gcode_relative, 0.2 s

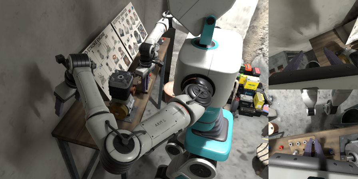R 341 -118 30, 0 0 -100, 21 98 0, 12. L 508 318 230, 42 -7 -91, -18 -98 0, 93. Base. Camera 34 773 824, 29 -70 -65, -92 -39 0

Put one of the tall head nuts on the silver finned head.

T1 G91 G1 X0.0 Y0.0 Z0.0 A0.0 B0.0 C0.0 S0.0
